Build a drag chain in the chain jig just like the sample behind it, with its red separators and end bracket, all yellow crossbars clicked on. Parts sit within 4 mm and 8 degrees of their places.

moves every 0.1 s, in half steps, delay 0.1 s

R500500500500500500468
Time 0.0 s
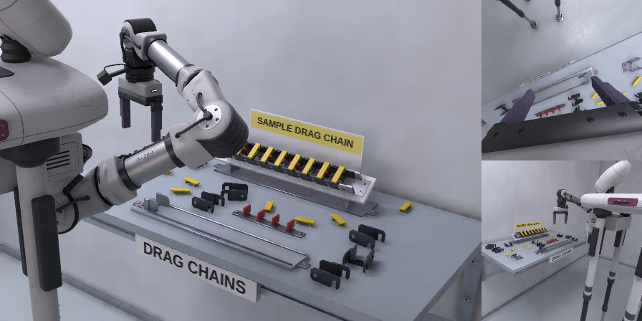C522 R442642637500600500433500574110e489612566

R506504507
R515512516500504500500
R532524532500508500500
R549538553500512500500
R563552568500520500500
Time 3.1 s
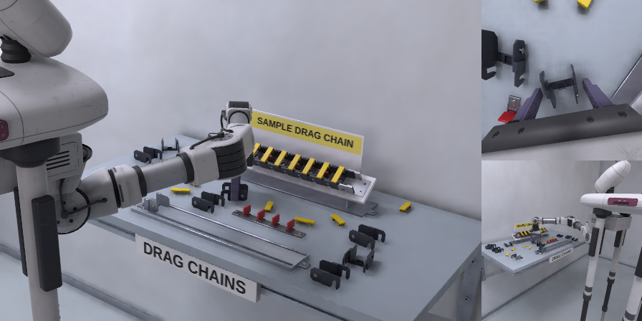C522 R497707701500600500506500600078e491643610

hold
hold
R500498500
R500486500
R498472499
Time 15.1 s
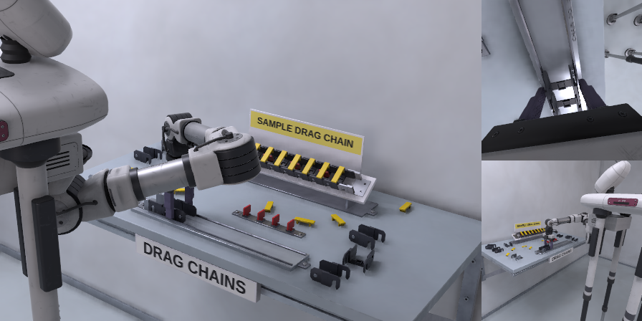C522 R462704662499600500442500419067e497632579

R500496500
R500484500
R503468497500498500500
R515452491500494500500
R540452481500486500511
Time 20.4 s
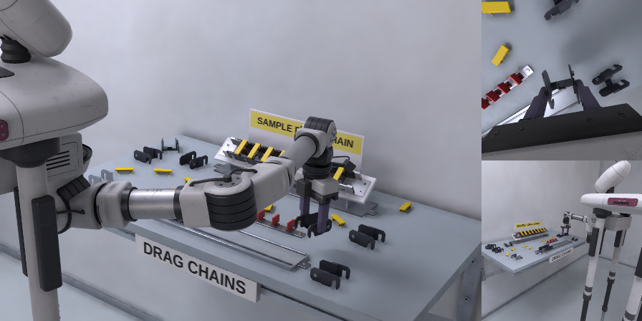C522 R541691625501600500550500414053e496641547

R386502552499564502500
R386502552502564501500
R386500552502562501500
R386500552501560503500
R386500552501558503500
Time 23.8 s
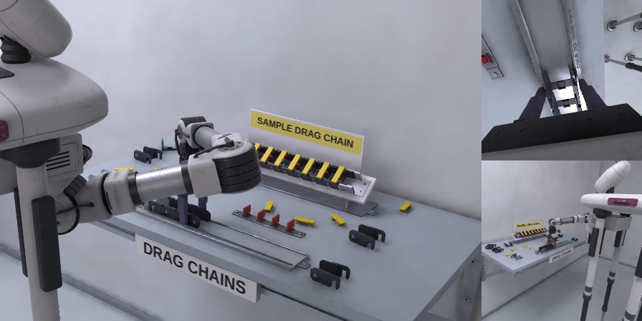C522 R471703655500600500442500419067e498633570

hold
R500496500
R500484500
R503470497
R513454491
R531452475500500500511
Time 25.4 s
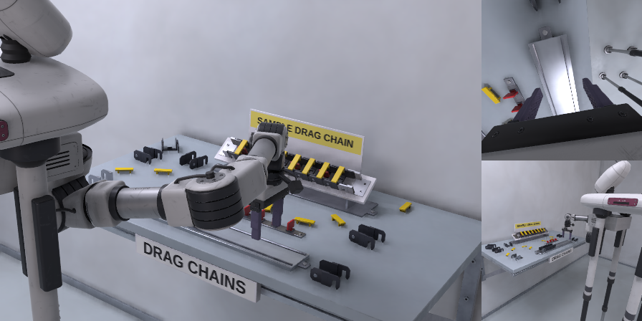C522 R519694618500600500443500418078e489634533

R601502418
R597502421
R590502429
R573502441
R550502461498498499500
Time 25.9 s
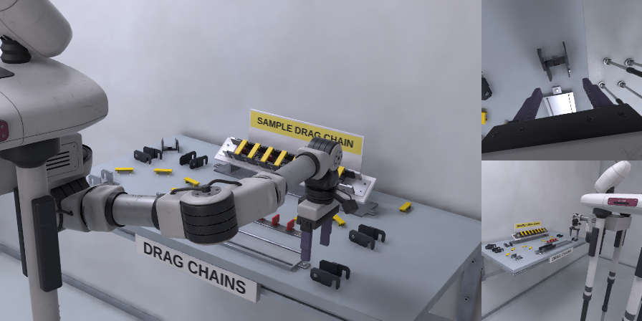C522 R545694597499600500444500417078e487638527

R530502478
hold
hold
hold
R500498500
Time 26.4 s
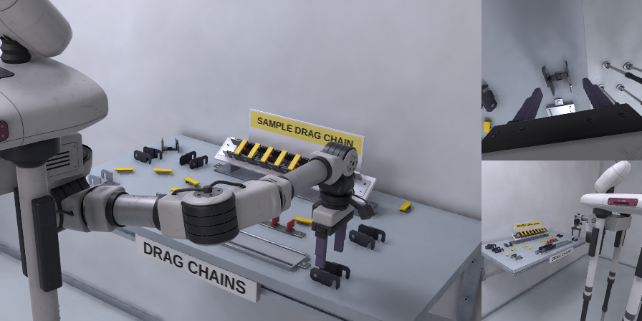C522 R551695593499600499445499417078e488639528

hold
R500500500
R502508505
R505520509
R505536509501500498500
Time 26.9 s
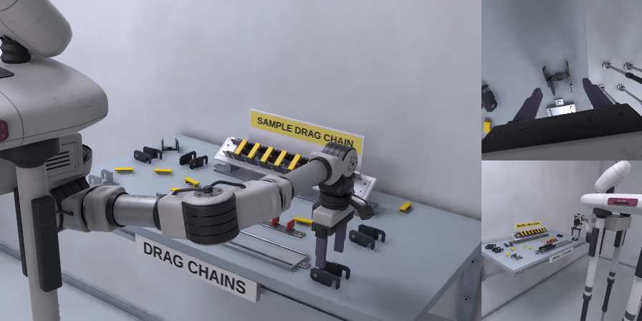C522 R551696593500600499445499417078e488639528

R505548504
R502544501
R500534500500500500464
R500518500
hold
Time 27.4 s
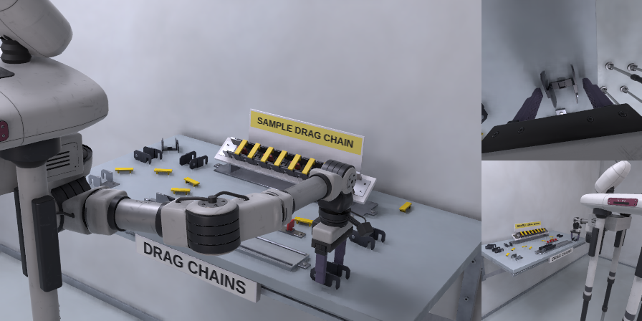C522 R552706594500600500445500417078e489644528

hold
hold
hold
hold
R500490500
R497476501502498501500
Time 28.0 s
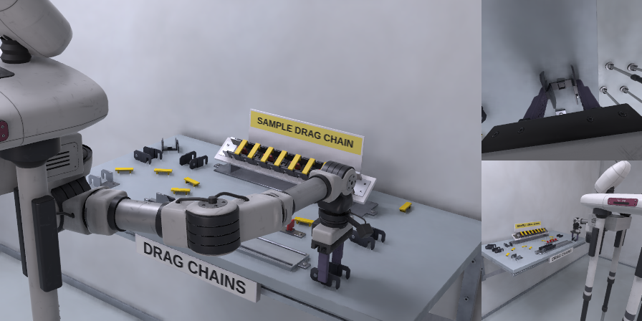C522 R552706594500600500445500417053e489645528

R490452507500482500500
R479434517500460500500
R457440536500440500500
R436460550499424502500
R429482555499416502500
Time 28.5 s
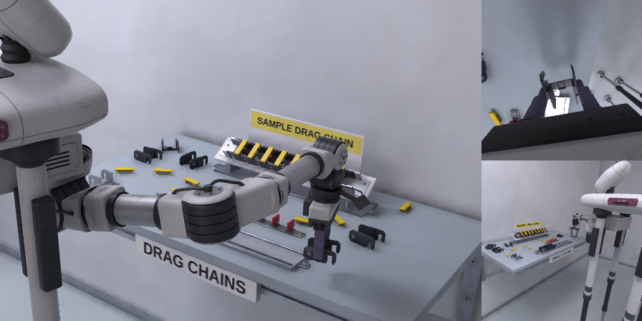C522 R545693599500600500476500403053e488639528

R431494554500414500500e505510504
R435500552500414500500
R437500551499414502500
R439500547499416502500
R439500547500416500500
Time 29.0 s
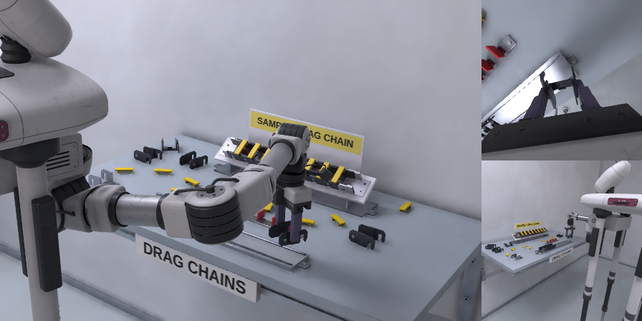C522 R526691614500600499554500416053e489640531

R442500546502414501500
R442502546501414503500
R441502548499414502500
R439500547500414500500
R439500547500414500500
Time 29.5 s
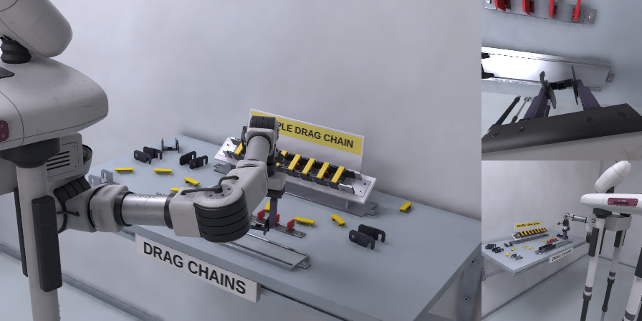C522 R510691626500600500598500482053e492642537

R436500550500414500500
R431500554500414500500
R428500557500416500500e519514555
R425500558499422502500
R428500557499432502500
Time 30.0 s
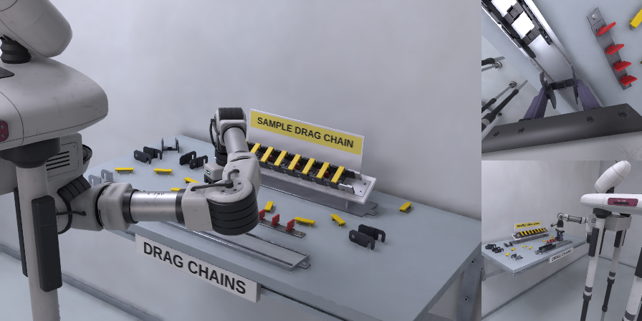C522 R491691640500600500581500558053e497644549

R444500545500452500500
R463500527502472501500
R483500512502488501500
R494500504
hold
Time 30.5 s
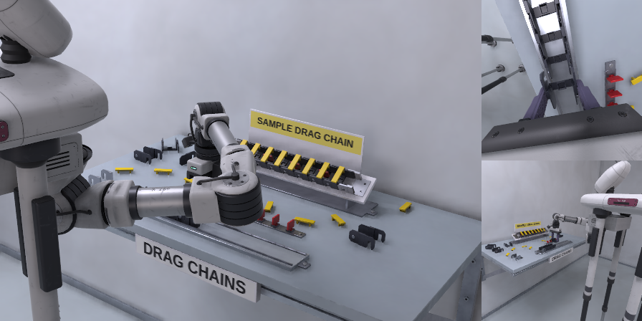C522 R480691649500600500559500581053e499645560

hold
R503512499
R505524498
R505536498
R503544499500498500500
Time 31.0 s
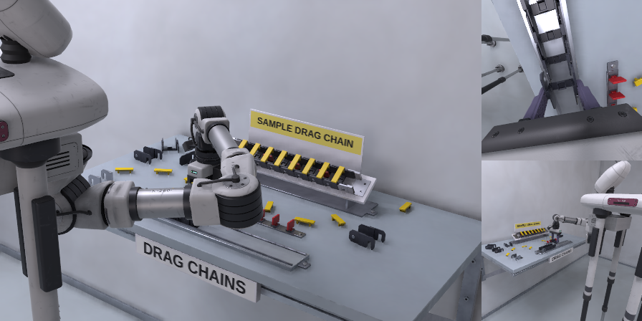C522 R481695648500600500559500581053e499646560

R500540500
R500530500
R500520500
R500514500
hold
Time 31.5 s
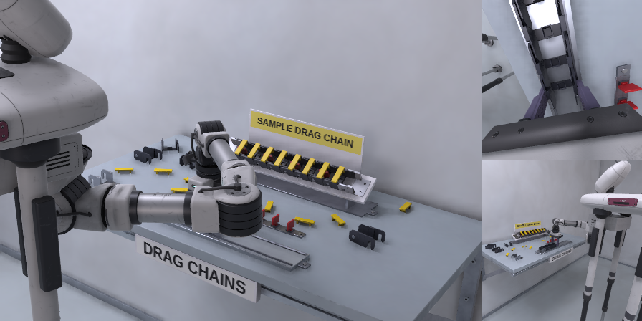C522 R481703648500600500558500581053e500650559

hold
R500500500
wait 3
R500500500500500500514
hold
hold
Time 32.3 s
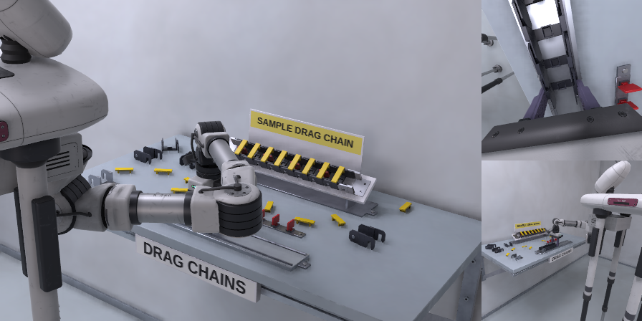C522 R481703648500600500558500581053e500651559

hold
hold
hold
R500496500
R500486500
R503470503500506500500
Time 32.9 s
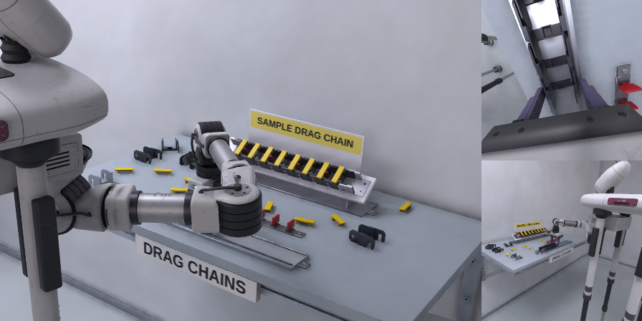C522 R481703648500600500558500581067e500650559

R511456509500522500500
R522456519500542500463
R535470529500566500500
R543488535500582500500
R545498536500586500500
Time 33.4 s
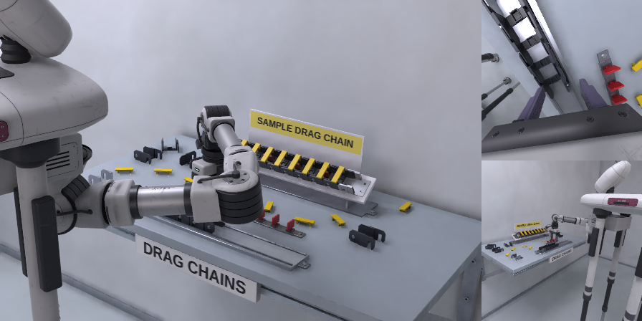C522 R486694652500600500580500560067e500644563

R546502534500586500500
R543502535501588498500
R543504535501588498500
R546506539500586500500
R547506537500576500500e501506538
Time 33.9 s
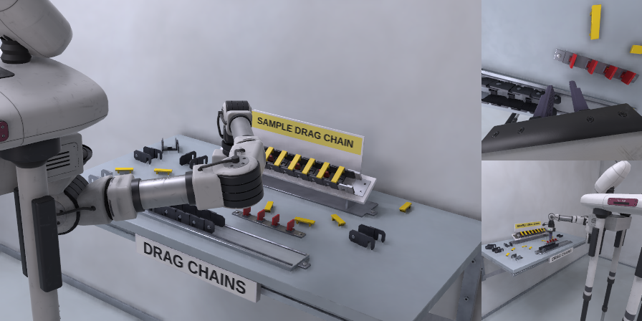C522 R498694662500600500598500482030e499640571

R539504531501554498500e500506529
R524504520501532498500
R511502509
R504500502
hold
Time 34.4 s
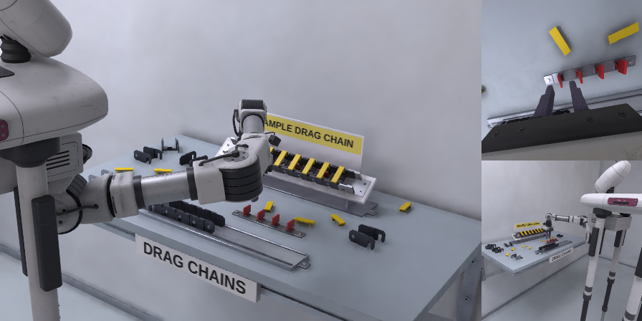C522 R506695669500600499581500442030e499641578

hold
R496508500
R491518500
R493532501
R496540500
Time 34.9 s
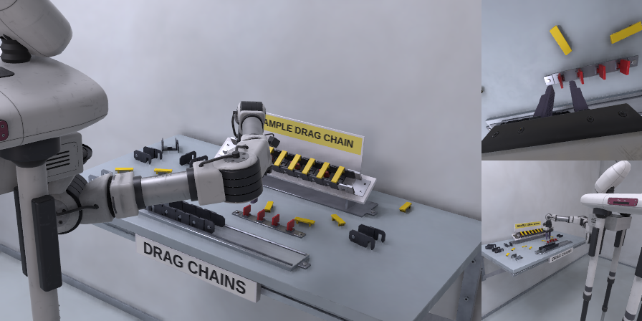C522 R505697669500600500581500442030e499642578

R498536499
R500526500502500501470
hold
hold
R500500500
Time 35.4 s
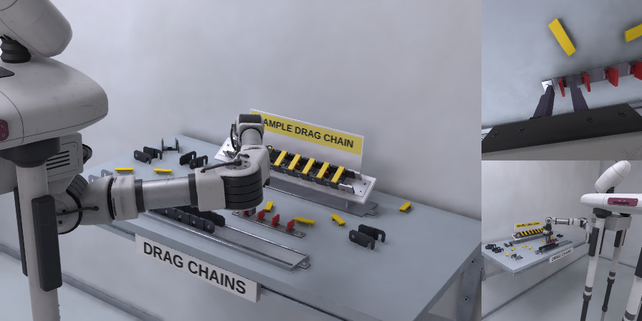C522 R505705669499600500581501442030e500646578

hold
hold
hold
hold
R500498500
R500486500
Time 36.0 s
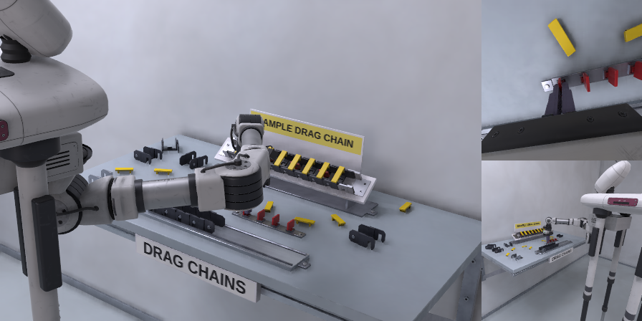C522 R505705669500600500581501442004e500646578

R496468500500494500500
R480446500500476500500
R461432500500454500500
R434446501498432499500
R410470501498416499500
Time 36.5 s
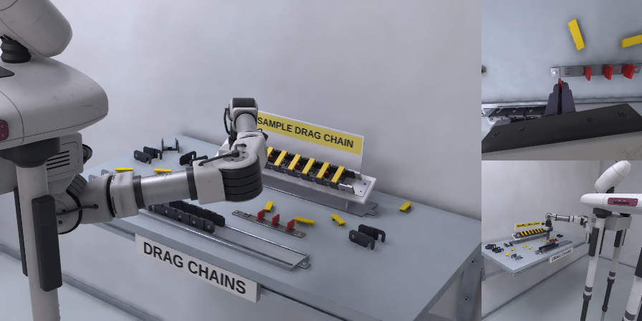C522 R499692669500600501593500464004e499640578

R401490501500410500500
R403498500499410502500
R403502500499410502500
R401502501499412502500
R401500501500420500500
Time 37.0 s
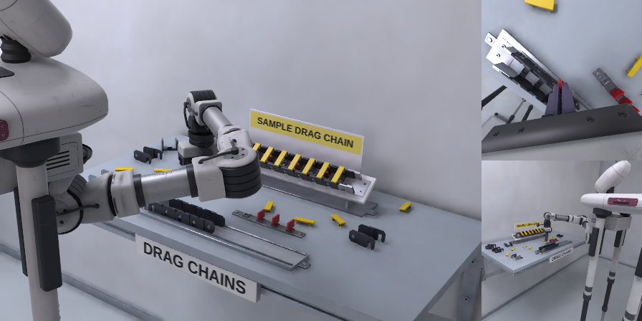C522 R472690668500600500589500546004e499640581

R405500501500430500500e495510540
R428500500499452502500e496512533
R454502499499474502500
R480500500
R493500501500498500500
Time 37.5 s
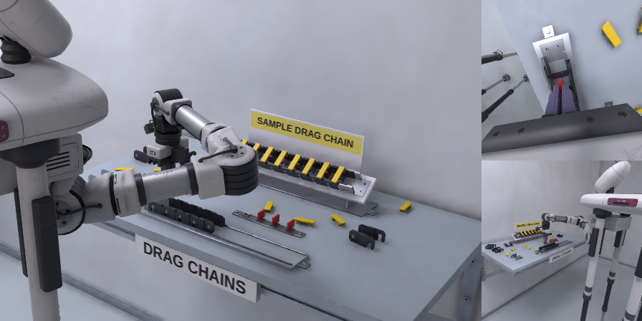C522 R453690668500600500559500581004e498642589

hold
hold
R503512499502500501500
R502524496
R502538495501500503500
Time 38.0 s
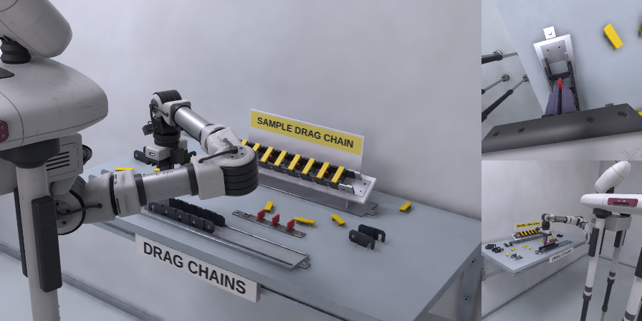C522 R453692668499600501558500581004e498642590

R502544496
R501540498
R500530500
R500522500
R500514500
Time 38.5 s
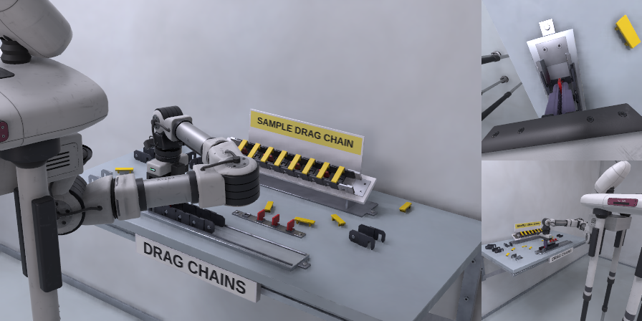C522 R453702668498600501558500581004e499648588

R500508500
R500508500500498500500
hold
R500508500500500500500
R500506500
R500504500
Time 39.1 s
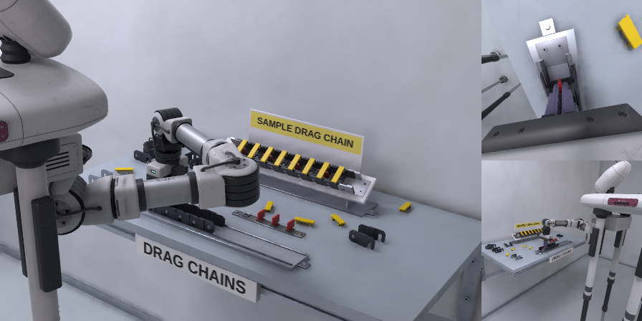C522 R453702668498600501558500581004e499648588

R500500500500500500510
hold
hold
hold
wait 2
R500496500
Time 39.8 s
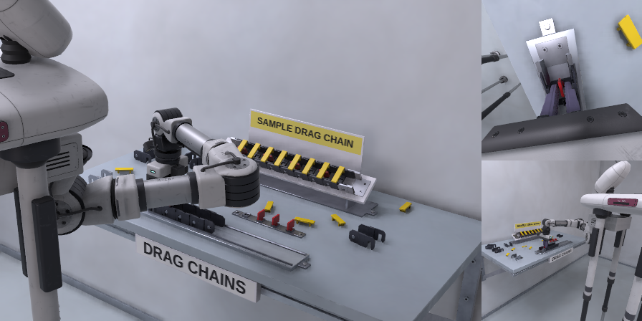C522 R453702668498600501558500581014e499648588

R500486500
R504474500500498500500
R519464498500488500500
R537460495500474500516
R567472493500454500500
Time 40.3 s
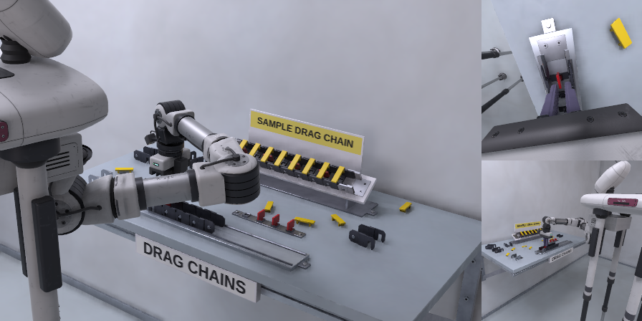C522 R456696667498600501553500585014e499646587

R595488490500436500500
R604498488500424500500
R602502489501418498500
R597504489500416496500
R596504491499416497500
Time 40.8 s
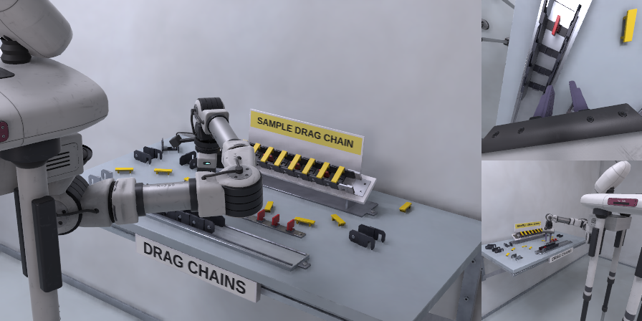C522 R481694665498600501490499600030e500648577

R599506490499416497500
R602506489501418498500
R597504489501430498500
R588502490500444496500
R564502494499462497500
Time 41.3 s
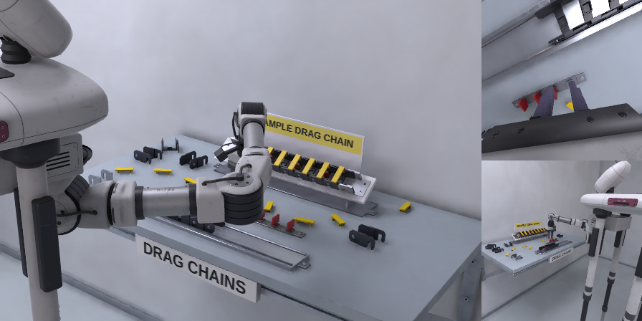C522 R508695662499600500428499569030e501651573

R538500498501480498500
R518500499501492498500
hold
hold
hold
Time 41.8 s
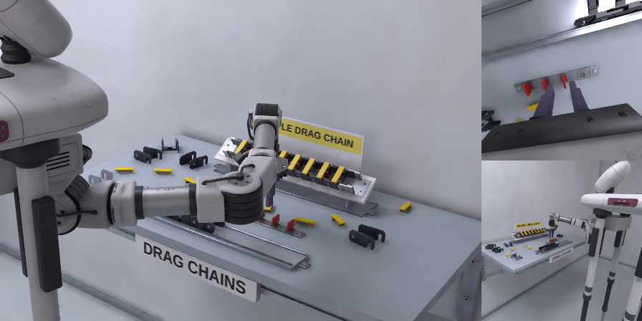C522 R515695662500600500419500558030e501651573

R499516506
R500534511500502500500
R500542509
R500538504500502500470
R500524500
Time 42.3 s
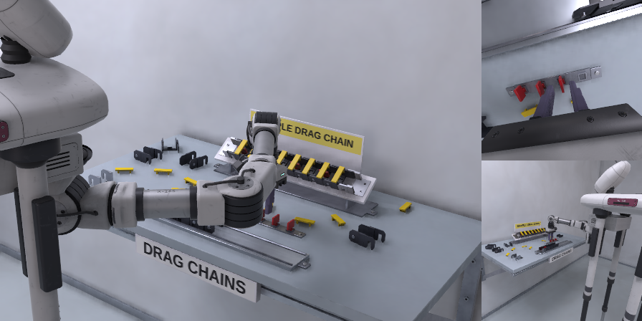C522 R515702663500600500419500559030e501653574

hold
hold
hold
hold
hold
